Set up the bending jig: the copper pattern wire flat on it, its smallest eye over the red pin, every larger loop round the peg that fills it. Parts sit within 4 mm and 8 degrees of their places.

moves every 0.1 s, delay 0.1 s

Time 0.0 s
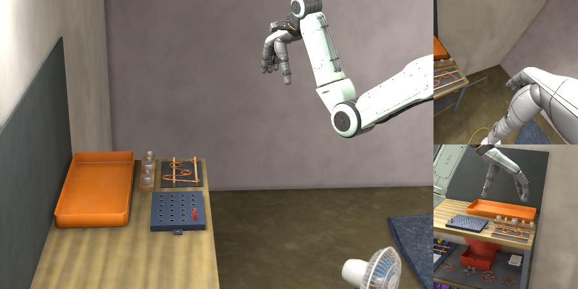C522 R548648767500600500459500591115t519487648i527625649m505626650r484626645e597661703

hold
B503500504
B512500514
B524501527
R497502502 B535501539
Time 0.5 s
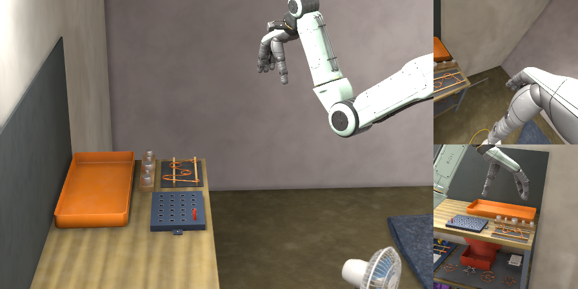C522 R546648767500600500458500591115t519487648i527625649m505626650r484626645e595661704

R496503502 B543502547
B549502554
B550502555
B549502554
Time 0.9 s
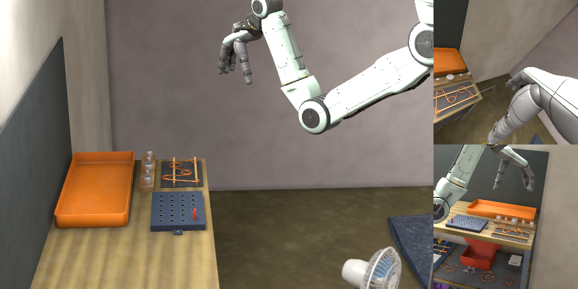C522 R513648766500600500443500582115t519487648i527625649m505626650r484626645e575661711

B545502551
B538502543
B528501532
B517501518
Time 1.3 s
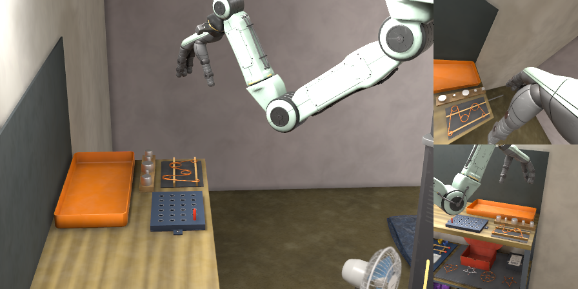C522 R484649760500600500432500573115t519487648i527625649m505626650r484626645e553661715

R503498499
R504498500
hold
hold
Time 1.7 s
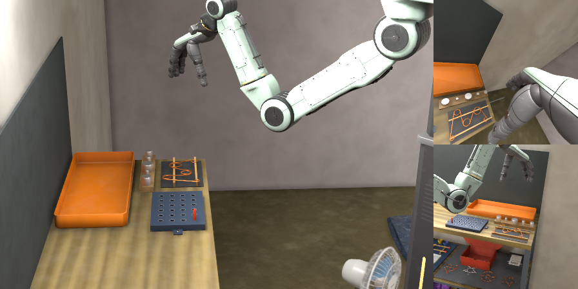C522 R481648759500600500430500572115t519487648i527625649m505626650r484626645e548661716

R498501501
hold
hold
hold
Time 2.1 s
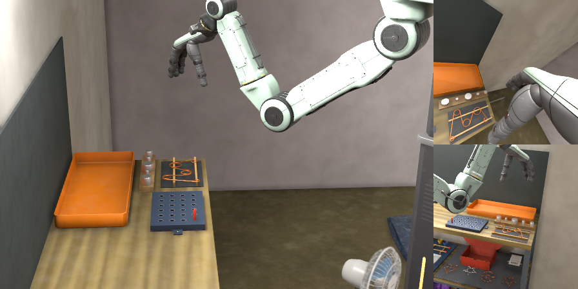C522 R481648760500600500430500572115t519487648i527625649m505626650r484626645e548661716

hold
hold
hold
hold
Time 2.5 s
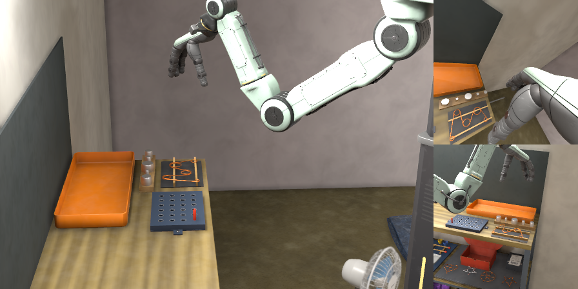C522 R481648759500600500430500572115t519487648i527625649m505626650r484626645e548661716

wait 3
Rm500499500
Ri498500500m500482499r500490501
Ri495500500m500452485r500456495
Ri493500499m502436458r502427464
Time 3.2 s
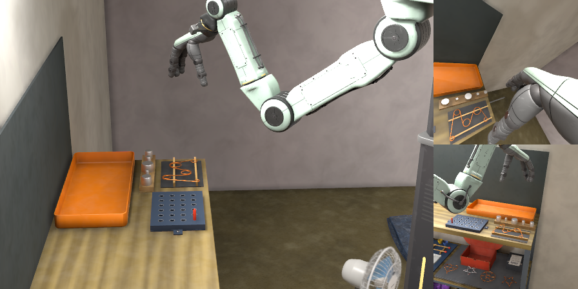C522 R481648759500600500430500572115t519487648i527625649m505621650r484624646e548661716

Rm503450445r503439441
Rm503477458r503471447
Rr501495473
Rm500499494r500500490
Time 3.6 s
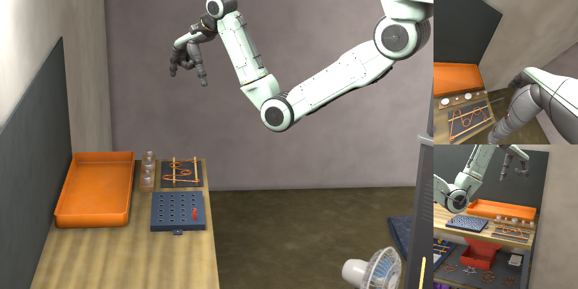C522 R481648759500600500430500572084t519487647i520625648m507555601r486549599e548661716

Rr500500494
hold
hold
R500506499t500502501i500492502
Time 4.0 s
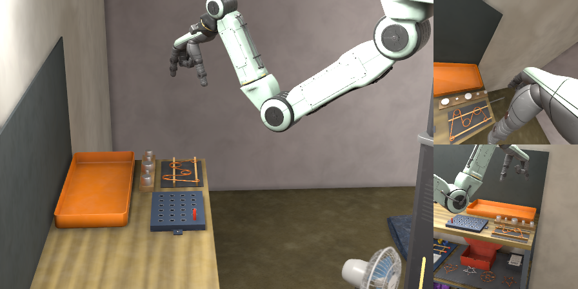C522 R481648759500600500430500572083t520487647i520625648m508552590r487548580e548661716

R500515498500499500500t500505501i500488502
R499527497500497500500t500508501i500486501
R498537496500495500500t500511501i500488500
R499545495499494499500t500510501i500490500
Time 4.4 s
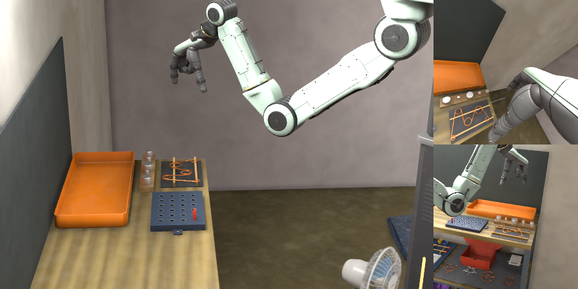C522 R481655759500600500429500570072t520491648i520613650m508552590r487548579e551665714

R499547495499493499500t500507499i500490496
R498549495499493500500t500505498i500490490
R499549495500493500500t500507499i501490485
R499549495500492500500t500508499i502491485
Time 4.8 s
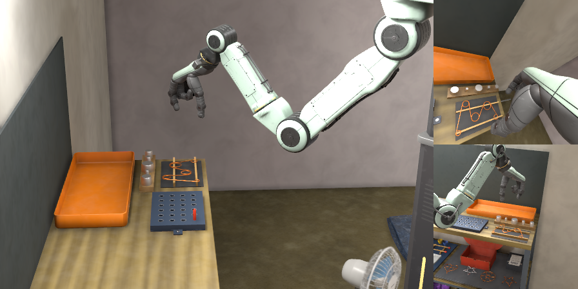C522 R480676756502600499422502563053t520503649i520598645m508552590r487548579e561675709

R499549495499492500500t500509495i502491491
R499549495499493500500t501511487i501497496
R499549495500493500500t501511482i500497499
R499546496500495500500t502510486
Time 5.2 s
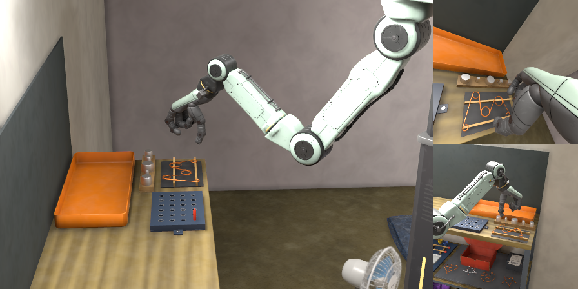C522 R480698754503600498415504553035t521515643i522587631m508552590r487548579e570682704

R499541497500497500500t500504498i501497499
R499530498t500507502i502491497m500500497r500501498
R500518499t500500498i500501500m500500501r500500501
R500508500t501501496i499503501m500500501r500500501
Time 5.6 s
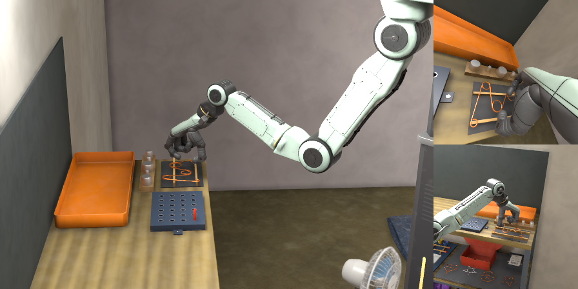C522 R479716753504600498412504548024t521525633i523583629m508552589r487548579e575686701

R500502500
Rt500502499
hold
hold
hold
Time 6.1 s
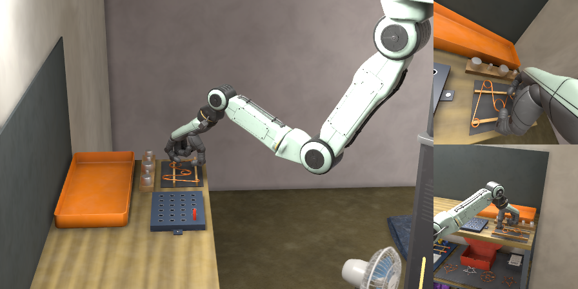C522 R479718753503600498412504548023t522527629i522585630m508552590r487548580e576686701

R500504500
R500509499
R500512499
R500513499
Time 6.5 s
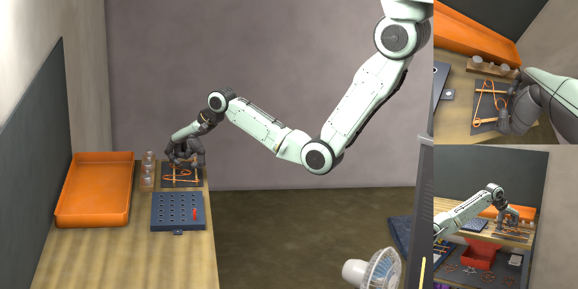C522 R479720753503600498412504548022t522527629i522585630m508552590r487548580e576687700

R500512500
R500508500
R501504500
hold
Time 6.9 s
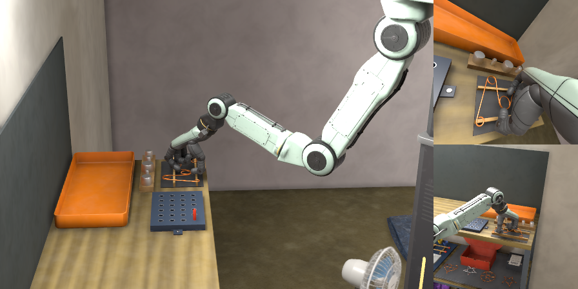C522 R479725752503600498412504548022t522527629i522585630m508552590r487548580e577687700

R500500500
hold
Rt500502500i500499500
Rt500505499i500495500
Rt500508500i501492501
Rt500506500i500496500
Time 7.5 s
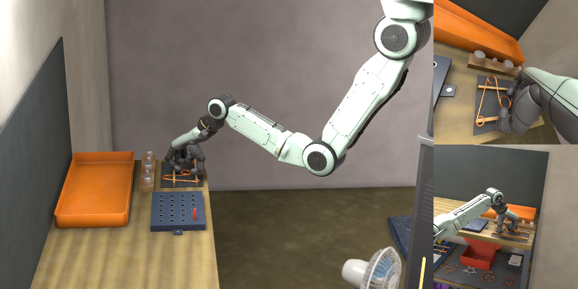C522 R479725752503600498412504548018t522530629i523582630m508552590r487548580e577687700

Rt500501499i500499499m500500498r500500499
R500500500t500501498i500498498m500499496r500500496
hold
Rt501502499i501497499m500500496r500500496
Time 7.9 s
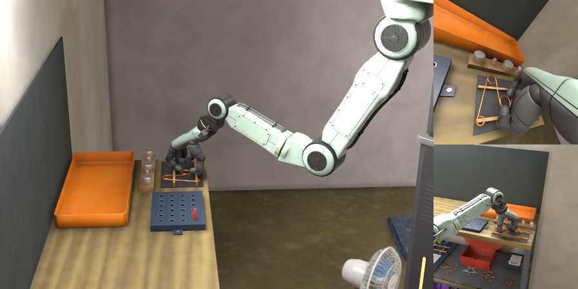C522 R479725752503600498412504548013t522533628i523580630m508552587r487548577e577687700

Rt501503500m500500496r500500497
Ri500497500m500500496r500500497
Rt500503499m500500496r500501497
R500499500t500504499i500496499m500500496r500501497
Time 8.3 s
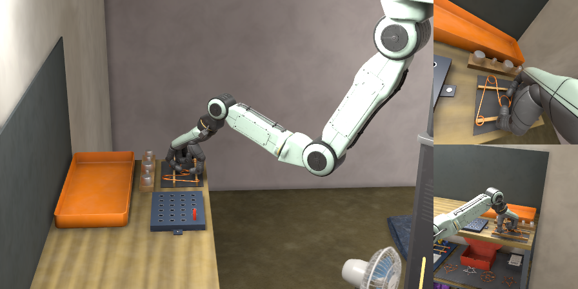C522 R479725752503600498412504548013t523533628i523579630m508552582r487549573e577687700

R500494500r500501497
R500486499m500501497r500501497
R500474493
R500467485
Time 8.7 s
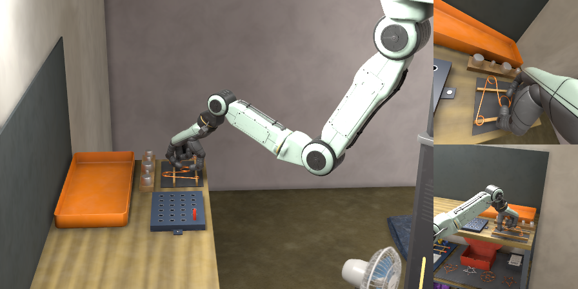C522 R479720752503600498412504548013t523534629i523579630m508553578r487550569e577687700

R500473470
R500483456500501500500
R500492449
R500497447
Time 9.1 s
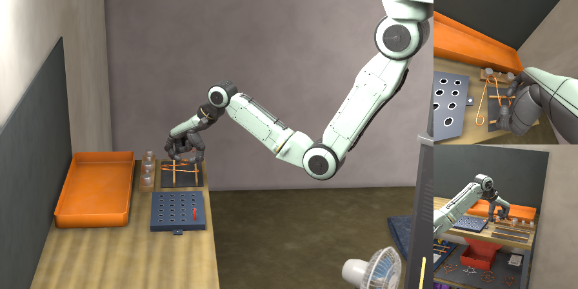C522 R479710737502600499413503549013t523534629i523579630m508553577r487550569e577688695

R501500447499501499500
R501500448
R500500448
R500501448500501500500
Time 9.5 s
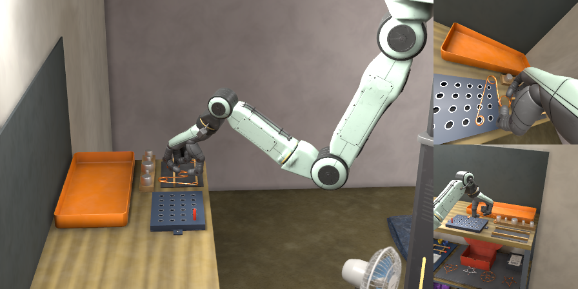C522 R480710713503600498414503550013t523534629i523579630m508553577r487550569e580691686

R500501451
R500502456
R500505469
R500506481
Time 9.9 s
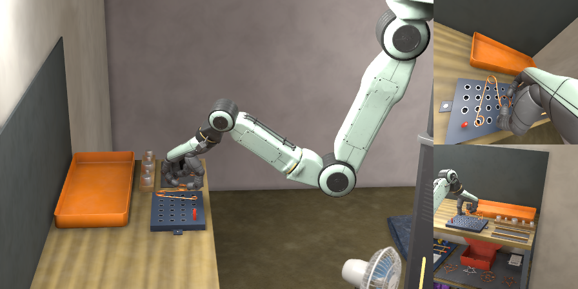C522 R480711692503600499414503551013t523534629i523579630m508553577r487550569e582692678

R500504492
hold
R500500500499500500500
hold
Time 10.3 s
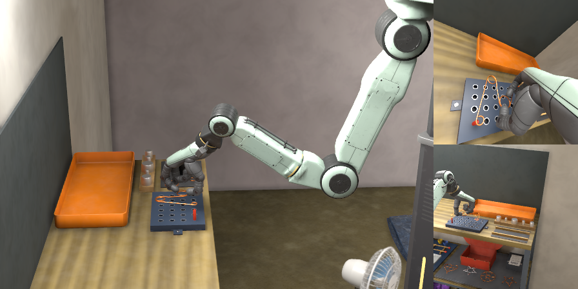C522 R480712689503600498414503551013t523534629i523579630m508553577r487550569e583693676

hold
hold
R500504500
R500508501500499501500
R500512501
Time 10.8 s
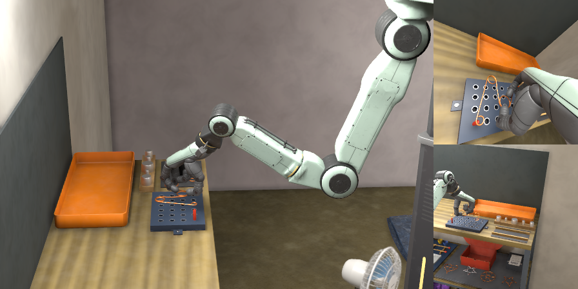C522 R480713689503600498414504551013t523534629i523579630m508553577r487550569e583693677

R500514500
R501514500
R501513500500500501500
R500512500
